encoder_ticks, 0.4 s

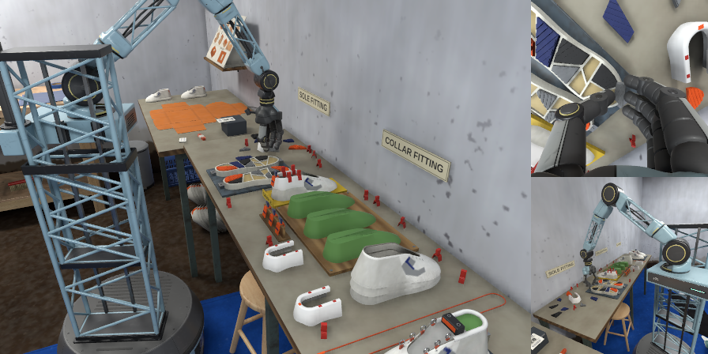R joints 74 45 3 105 -4 30 -40, 262 -624 85, 1 -1 -100, 87 -50 1, 14, tips 0 -20 176, 30 15 177, 0 18 178, -30 17 178. Torso joints 626. Base. Camera -1347 -595 717, 90 -1 -44, -2 -100 -3
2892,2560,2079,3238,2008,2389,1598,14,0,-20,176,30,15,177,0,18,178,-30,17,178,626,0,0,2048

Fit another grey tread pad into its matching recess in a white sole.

2849,2532,2005,3343,2124,2321,1819,0,0,-14,174,30,14,177,0,13,177,-30,14,177,626,0,0,2048
